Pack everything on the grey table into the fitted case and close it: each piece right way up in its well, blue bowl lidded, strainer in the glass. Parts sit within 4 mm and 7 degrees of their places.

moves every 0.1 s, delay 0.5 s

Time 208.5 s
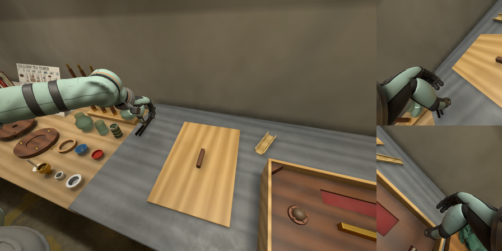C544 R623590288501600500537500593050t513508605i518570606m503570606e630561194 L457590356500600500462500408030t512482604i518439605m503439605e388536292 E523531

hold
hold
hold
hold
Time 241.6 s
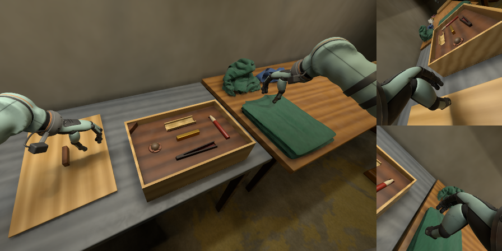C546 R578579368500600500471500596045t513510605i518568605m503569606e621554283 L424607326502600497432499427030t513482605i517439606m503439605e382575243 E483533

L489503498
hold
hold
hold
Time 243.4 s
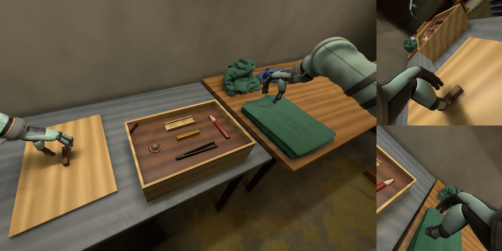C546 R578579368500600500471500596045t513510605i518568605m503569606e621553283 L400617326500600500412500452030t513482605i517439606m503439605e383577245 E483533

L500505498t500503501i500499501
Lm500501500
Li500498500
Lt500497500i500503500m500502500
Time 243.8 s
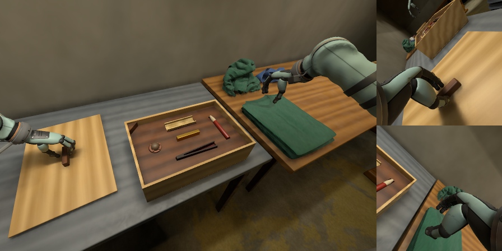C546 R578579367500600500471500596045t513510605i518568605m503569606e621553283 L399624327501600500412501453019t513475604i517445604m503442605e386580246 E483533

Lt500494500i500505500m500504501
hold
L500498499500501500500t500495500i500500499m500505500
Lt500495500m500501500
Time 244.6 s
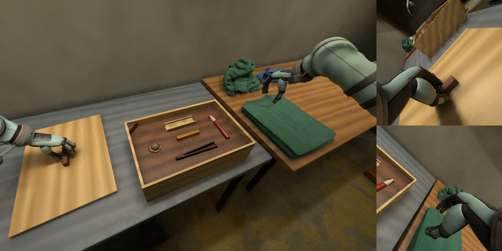C546 R578579368500600500471500596045t513510605i518568605m503569606e621553283 L399625327500600500411500454014t513473605i518446606m503446606e386580247 E483533

L500492498
L500484499
R500498498 L502474499m501507498
L505464499
L511457500500499500500
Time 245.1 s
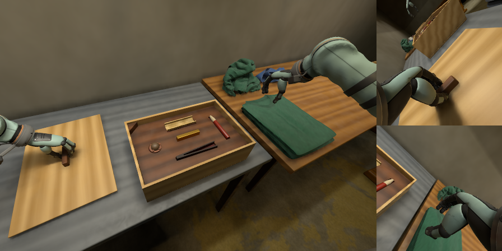C546 R578579367500600500471500596045t513510605i518568605m503569606e621553283 L399625327500600500411500454011t513471604i517448605m503447605e386580246 E483533

L517454501500498500500
L521451502500498500500
L524451502500497500500
L531459503500495499500
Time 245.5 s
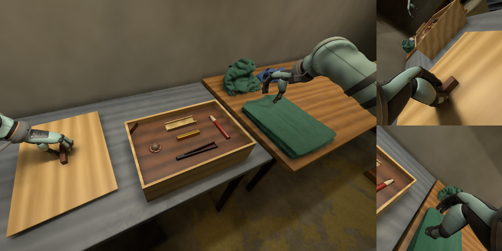C546 R578579367501600500471500596045t513510605i518568605m503569606e621553283 L400616327500600500411500454010t513471604i517448605m504448605e384576246 E483533

L537469504500493499500
L544482505500490500500
L550492506500487500500
L552496506500485499500
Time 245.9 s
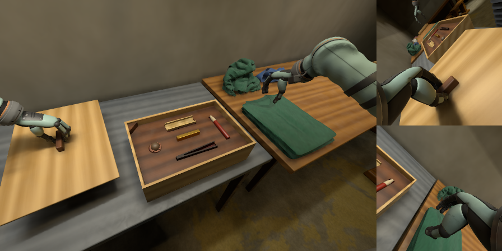C546 R578579367501600500471500596045t513510605i518568605m503569606e621553283 L407598328500600500413500451011t513471604i517448605m504448605e383567248 E483533

L551496505500483499500
L548497505500482500500
L545497505501483500500e519500520
L542497504501483499500
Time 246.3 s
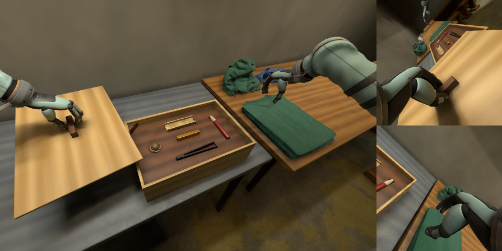C546 R578579367501600500471500596045t513510605i518568605m503569606e621553283 L428588331499600500422500438011t513471604i517448605m504448605e385564252 E483533

L540497504500482499500
L538497504500482500500
L536497504501483501500
L535497504501483500500
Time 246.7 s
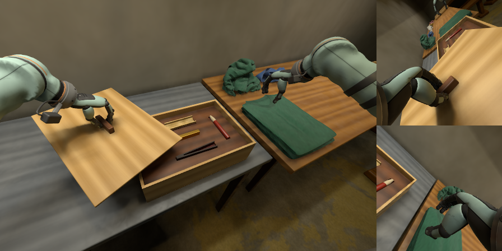C546 R578579367501600500471500596045t513510605i518568605m503569606e621553283 L447588334499600500438499421011t513471604i517448605m504448606e391563260 E483533

L534497503500482500500
L532496503500482500500
L531496503501483500500
L531496502501483500500
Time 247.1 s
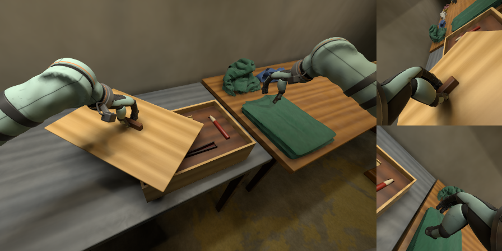C546 R578579367501600500471500596045t513510605i518568605m503569606e621553283 L465588336500600500461500408011t513471604i517448605m504448605e401560269 E483533

L530496502500483500500
L529497502500483500500
L529497502501482500500
L527496502501483500500
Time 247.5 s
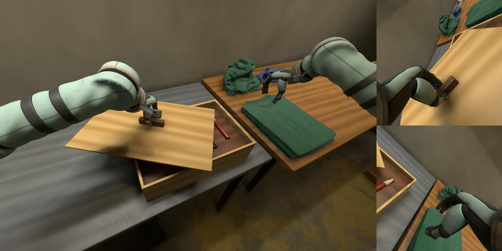C546 R578579367501600500471500596045t513510605i518568605m503569606e621553283 L482588339500600500491500400011t513471604i517448605m504448605e415555278 E483533

L525496502501485500500
L521497501501487500500
L516498500500489500500
L511498500500492500500
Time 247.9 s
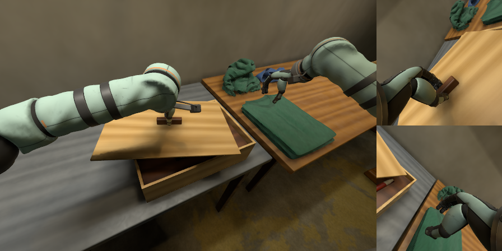C546 R578579367501600500471500596045t513510605i518568605m503569606e621553283 L494589341500600500514500401010t513471604i517448605m504448605e433551283 E483533

L507498499501495500500
L504498498501497499500
Lt500481492
L499496498
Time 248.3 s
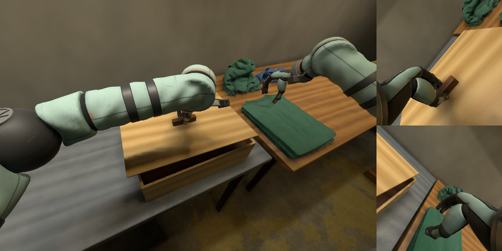C546 R578579367500600500471500596045t513510605i518568605m503569606e620553283 L504589342500600500536500407010t514471604i517448605m504448605e448548284 E483533

hold
hold
hold
hold
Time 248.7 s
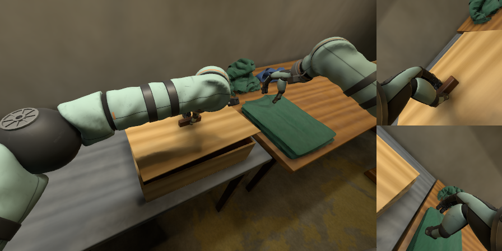C546 R578579367500600500471500596045t513510605i518568605m503569606e620553283 L507589343500600500543500410010t513471604i517448605m504448605e451548283 E483533

L498496497
hold
hold
hold
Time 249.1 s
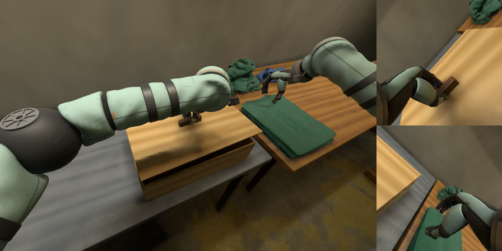C546 R578579367500600500471500596045t513510605i518568605m503569606e620553283 L507589343501600500543500410011t512471604i517448605m504448606e451548284 E483533

L499498497499500502500
L499499495498500503500
L499499495498500503500t503480492i500513495m500507496
L499500496498500503500
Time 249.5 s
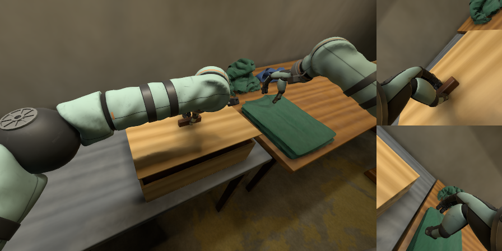C546 R578579367500600500471500596045t513510605i518568605m503569606e620553283 L507589342501600500543500410011t512471604i517448605m504448606e451548284 E483533

L499503497
L499505498
L499504498
L499502499
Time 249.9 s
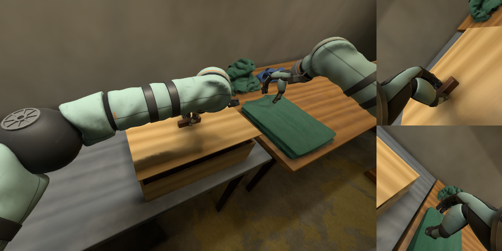C546 R578579367500600500471500596045t513510605i518568605m503569606e620553283 L507590342498600498543500410011t512471604i517448605m504448606e452547283 E483533

L500500501
L500498503
L500499503502500499500
L500500501503500499500
